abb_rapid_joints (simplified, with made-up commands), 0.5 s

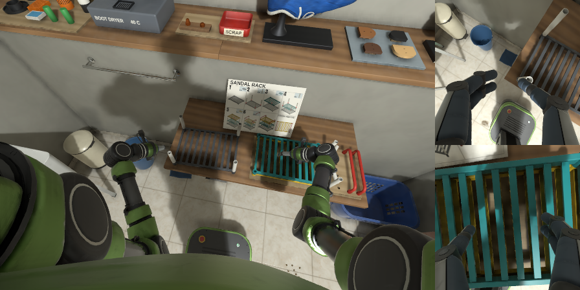R joints 22 13 68 45 -80 56, 589 -322 81, 36 -2 -93, -6 -100 0, 113, tips 0 -65 146, 12 64 147, -12 65 147. L joints 34 -12 117 44 -86 74, 454 364 214, 43 19 -88, 41 -91 0, 35, tips 0 27 145, 12 -25 147, -12 -25 146. Torso joints 816. Base. Camera 99 9 984, 48 7 -87, 15 -99 0
T_ROB_R: MoveAbsJ [21.6,13.4,67.5,45.1,-80.2,56.0], v10, fine, tool0;
T_ROB_R: g_MoveTo 112.5;
T_ROB_R: Set_thumb [0.0,-65.3,145.7];
T_ROB_R: Set_index [11.5,63.9,147.1];
T_ROB_R: Set_middle [-11.5,64.7,146.6];
T_ROB_L: MoveAbsJ [33.8,-12.4,116.8,44.2,-85.8,74.1], v10, fine, tool0;
T_ROB_L: g_MoveTo 34.8;
T_ROB_L: Set_thumb [0.0,26.6,145.4];
T_ROB_L: Set_index [11.5,-25.2,146.5];
T_ROB_L: Set_middle [-11.5,-25.5,146.1];
Set_torso [815.8];
Set_base [0.0,0.0,0.0];

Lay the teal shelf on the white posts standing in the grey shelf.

T_ROB_R: MoveAbsJ [21.6,15.3,60.1,46.0,-76.2,51.9], v60, fine, tool0;
T_ROB_R: g_MoveTo 112.3;
T_ROB_R: Set_thumb [0.0,-65.2,145.5];
T_ROB_R: Set_index [11.5,63.7,146.9];
T_ROB_R: Set_middle [-11.5,64.6,146.3];
T_ROB_L: g_MoveTo 34.7;
T_ROB_L: Set_thumb [0.0,26.2,144.9];
T_ROB_L: Set_index [11.5,-25.4,146.0];
T_ROB_L: Set_middle [-11.5,-25.6,146.0];
Set_base [-0.1,0.0,0.0];
